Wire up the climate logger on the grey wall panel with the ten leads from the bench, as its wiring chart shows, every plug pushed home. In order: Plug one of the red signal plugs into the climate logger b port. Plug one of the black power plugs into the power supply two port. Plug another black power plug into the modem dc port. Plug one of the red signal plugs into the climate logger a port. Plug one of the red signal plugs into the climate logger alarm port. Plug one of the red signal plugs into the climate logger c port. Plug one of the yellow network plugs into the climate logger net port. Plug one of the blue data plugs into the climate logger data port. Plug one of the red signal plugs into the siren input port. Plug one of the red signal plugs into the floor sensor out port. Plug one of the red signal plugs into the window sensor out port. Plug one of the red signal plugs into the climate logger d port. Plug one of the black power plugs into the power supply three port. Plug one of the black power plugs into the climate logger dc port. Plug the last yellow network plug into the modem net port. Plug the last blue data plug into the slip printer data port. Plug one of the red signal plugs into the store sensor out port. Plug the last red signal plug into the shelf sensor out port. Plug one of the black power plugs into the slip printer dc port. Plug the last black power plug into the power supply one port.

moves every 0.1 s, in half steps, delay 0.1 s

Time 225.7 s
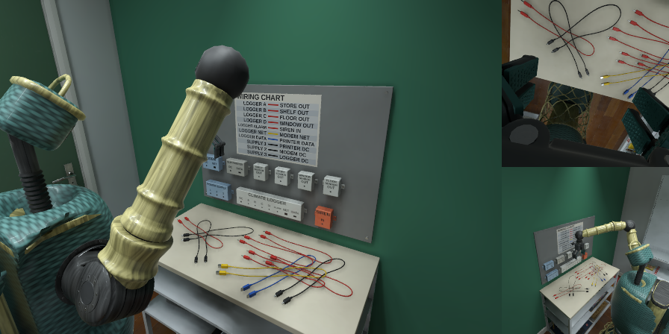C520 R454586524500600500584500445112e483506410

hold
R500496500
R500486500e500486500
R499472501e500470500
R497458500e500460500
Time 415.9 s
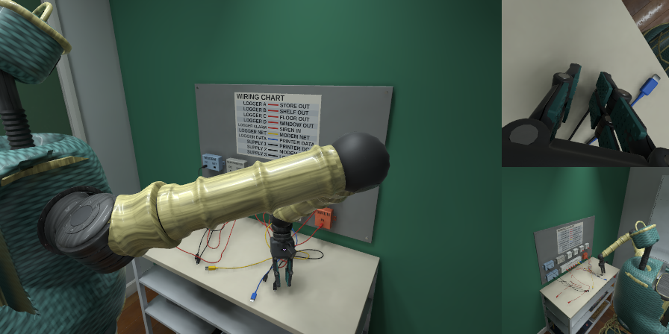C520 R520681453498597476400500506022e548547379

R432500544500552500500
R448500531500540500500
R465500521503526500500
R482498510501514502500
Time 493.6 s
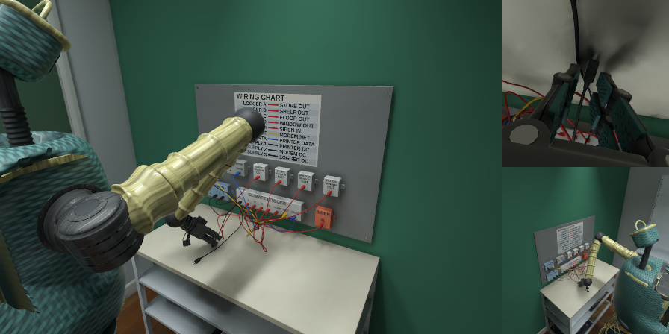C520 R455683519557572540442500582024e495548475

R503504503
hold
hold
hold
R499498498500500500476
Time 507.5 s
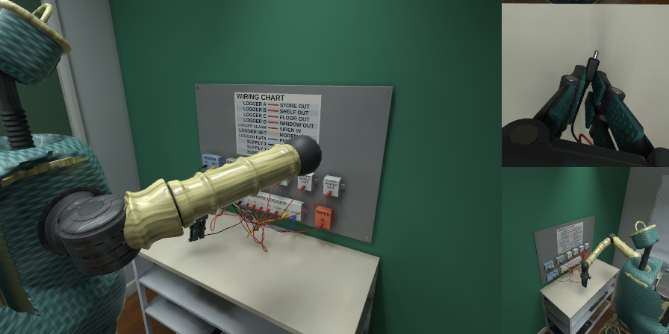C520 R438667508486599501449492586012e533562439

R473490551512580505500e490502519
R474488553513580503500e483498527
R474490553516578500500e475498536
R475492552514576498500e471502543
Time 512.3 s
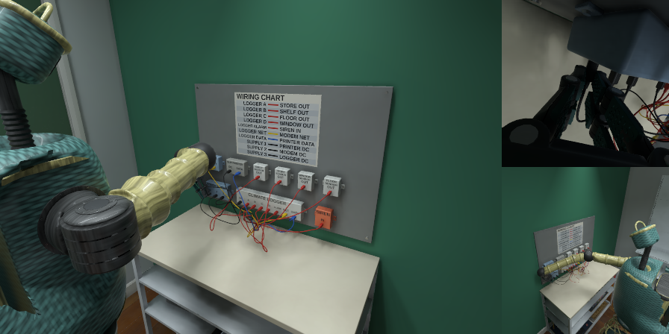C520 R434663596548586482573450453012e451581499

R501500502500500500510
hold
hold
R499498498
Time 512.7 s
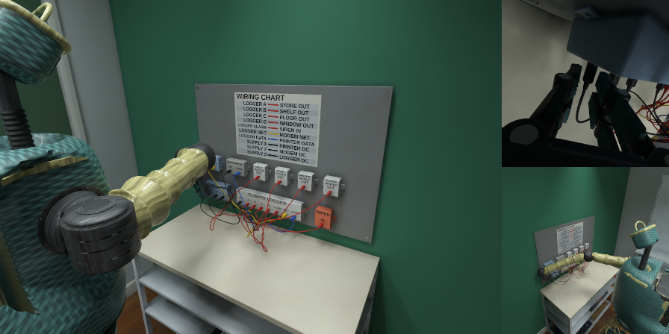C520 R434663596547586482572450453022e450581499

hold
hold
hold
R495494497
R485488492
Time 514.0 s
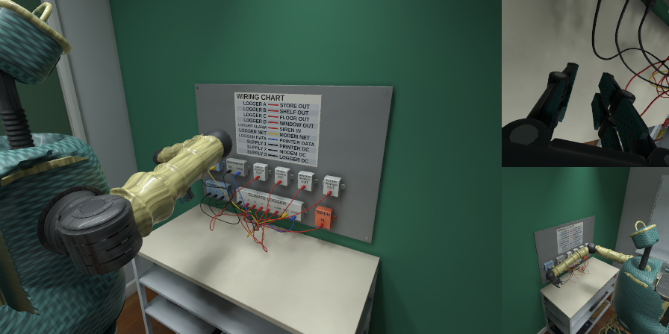C520 R415655563545588486575454452031e471566492

R545486395501502510500e604476447
R571484401503502510507e615474432
R585482405503502510500e619476421
R589482407503500510507e617480413
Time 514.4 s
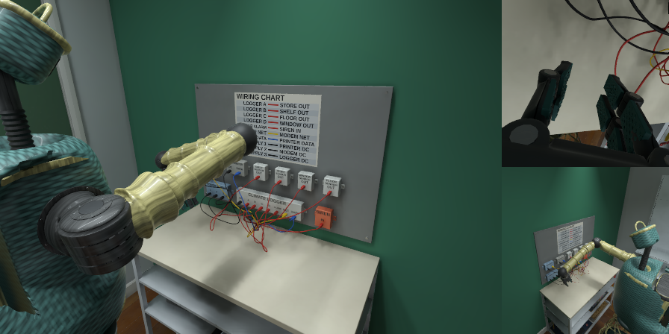C520 R428652541539591489577461450045e496560478

R589482407503502510500e615484404
R589482407503502510507e607486397
R591482409505500509500e602486389
R589482407505500509507e596488381
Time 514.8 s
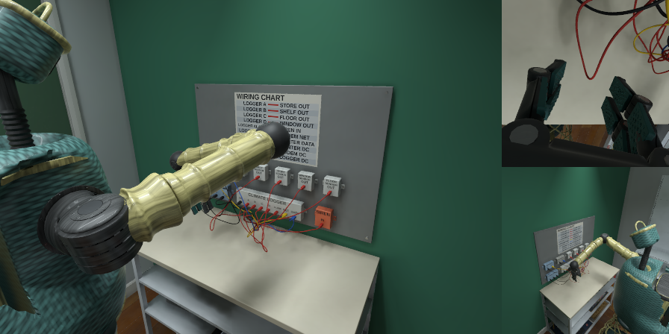C520 R448648522532594494580469448060e520556455

R589482407502502509500e591488372
R589482407502502509507e583494365
R589482407504500507500e577500358
R589482407505500509507e571502344
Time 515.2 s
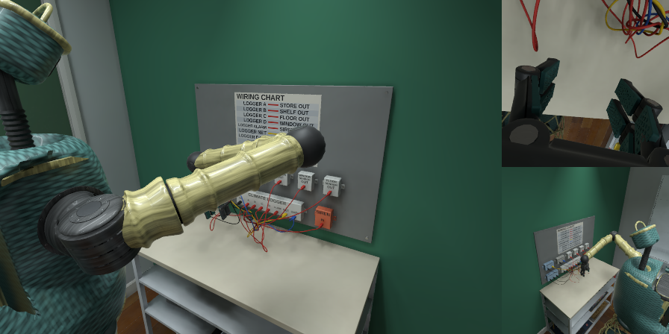C520 R467644502526597497582477447074e538554426

R589482407505500509500e560506338
R591482409504500507507e551512333
R586482413504502507500e536516337
R583484412504502507507e525520333
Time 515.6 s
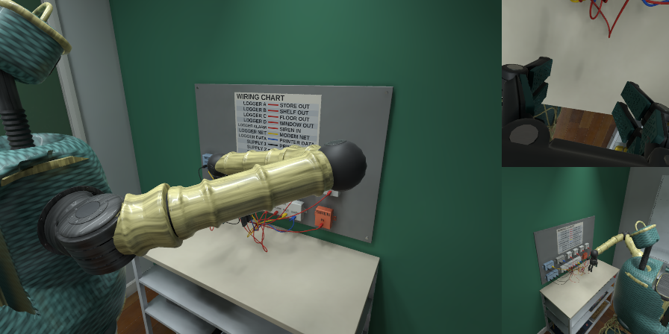C520 R487640482519598502583485446089e549557390

R583482412504500507500e514526329
R583482412504500507507e502532331
R584482414504500507500e491538333
R583482415504500507507
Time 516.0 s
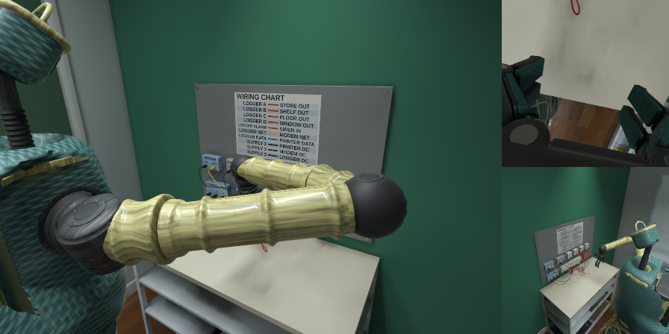C520 R505636463513599506584492446103e550564352

R580484415504502507500
R580484418505502506500
R564486433504500505500
R544490456501500504500
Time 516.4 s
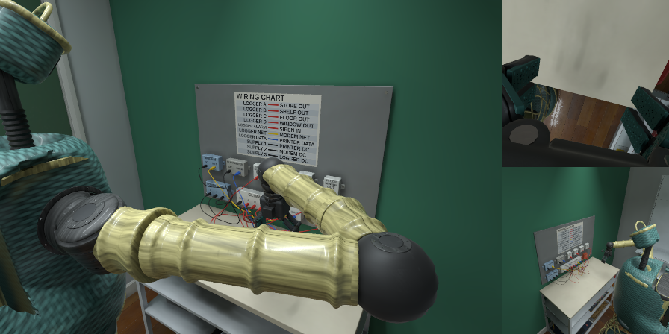C520 R522633445507599510584500446110e543573322

R522494479
R506498495
R498498501
hold
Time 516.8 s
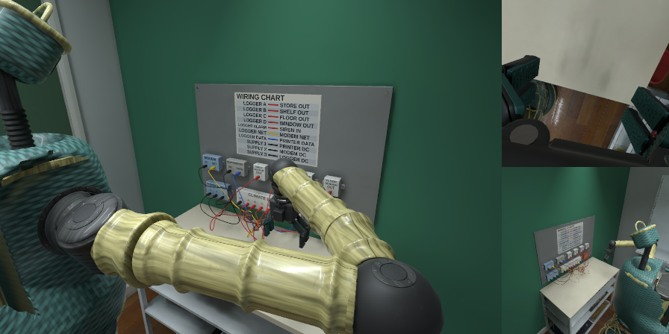C520 R524632442506599510584500446110e541575318

hold
hold
hold
hold
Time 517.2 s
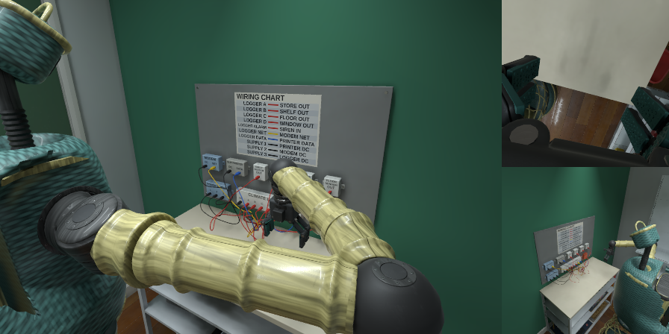C520 R525632442506599510584500446110e541575318

hold
hold
hold
hold
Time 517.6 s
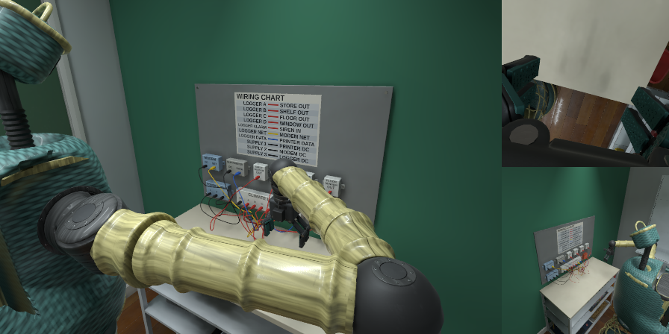C520 R525632442506599510584500446110e541575318

hold
hold
hold
hold
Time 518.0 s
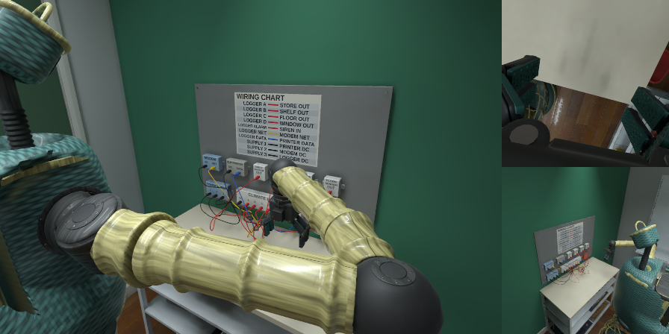C520 R525632442506599510584500446110e541575318

done
